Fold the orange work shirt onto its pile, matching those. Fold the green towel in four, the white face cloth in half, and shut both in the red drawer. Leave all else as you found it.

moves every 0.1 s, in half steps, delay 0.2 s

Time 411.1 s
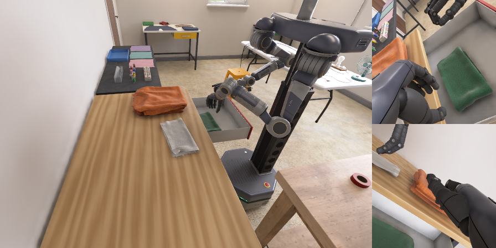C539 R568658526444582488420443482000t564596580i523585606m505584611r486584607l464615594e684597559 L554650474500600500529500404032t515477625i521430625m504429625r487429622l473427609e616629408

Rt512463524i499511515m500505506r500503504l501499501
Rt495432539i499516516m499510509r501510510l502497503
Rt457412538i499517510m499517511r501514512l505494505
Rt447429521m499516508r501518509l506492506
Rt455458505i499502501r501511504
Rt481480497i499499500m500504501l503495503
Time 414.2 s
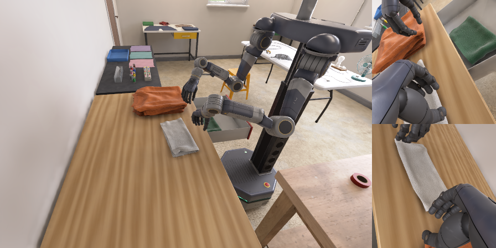C539 R515648490499600500454500411030t515524624i521569625m504569626r488570621l472572609e590633530 L530651430500600500532500405032t515477625i521430625m504429625r487429622l473427609e608618395

R469510463500466500500 L483512468
R471520462500466500500 L483518468
R472528464500464500500 L483524468
R473536465498464501500 L484526470
R477542467498466501500 L487530475500498500500
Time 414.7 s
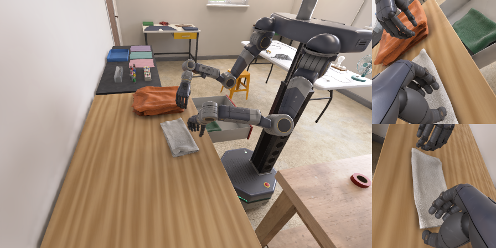C539 R507651481500600501482501402030t515524624i521569625m504569626r488570621l472572609e578626527 L525655422501600500533500406032t515477625i521430625m504429625r487429622l473427609e606615394

R481544469498468501500 L489532478
R486540476500472500500 L491528484
R490532482500478500500 L495522489
R498522490498484501500 L497516492
R501514494498490501500 L499510496
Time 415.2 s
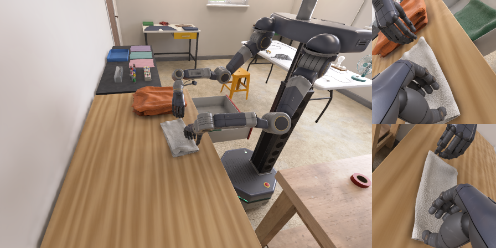C539 R500663472500600501514501401030t515524624i521569625m504569626r488570621l472572609e565614522 L521664416501600500533500406032t515477625i521430625m504429625r487429622l473427609e602613395

R502506499
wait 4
L502498503
hold
L502498503
hold
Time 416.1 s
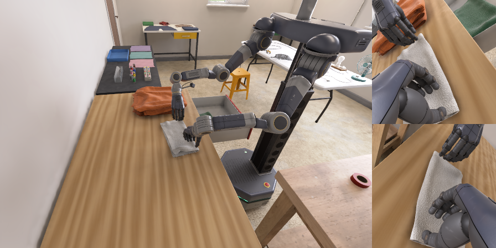C539 R500665471500600500518500402030t515524624i521569625m504569626r488570621l472572609e563612521 L521665415501600500534500406032t515477625i521430625m504429625r487429622l473427609e602613396

hold
R503500500 L502500503
R503508500 L502508503
R501518502 L502518506
R501522502 L502522506
R501520502 L502522506
R501516502 L502516506
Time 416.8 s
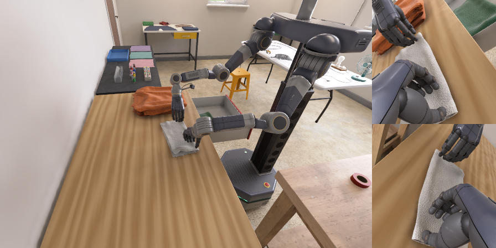C539 R500669471500600500518500402030t515524624i521569625m504569626r488570621l472572609e563611521 L521669416501600500534500406032t515477625i521430625m504429625r487429622l473427609e602614397

R501512502 L502512506
R501512502 L502512503
R503512500 L503514500
R503512500 L503512500
R504512502 L503510500
